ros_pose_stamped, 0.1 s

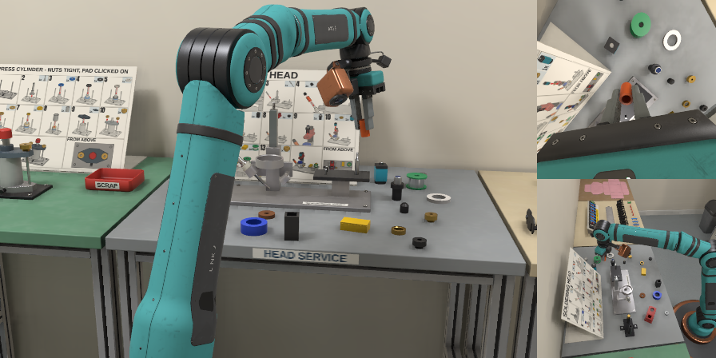R 822 -2 163, 6 -15 -99, -23 -96 13, 20. Camera -568 -568 468, 82 49 -28, 51 -86 0
pose: {position: {x: 0.8219, y: -0.0024, z: 0.1632}, orientation: {x: 0.990, y: -0.115, z: 0.038, w: 0.071}}
gripper: {position: 0.0197}

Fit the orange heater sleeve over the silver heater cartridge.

pose: {position: {x: 0.7585, y: 0.0406, z: 0.1816}, orientation: {x: 0.989, y: -0.055, z: 0.056, w: 0.124}}
gripper: {position: 0.0000}
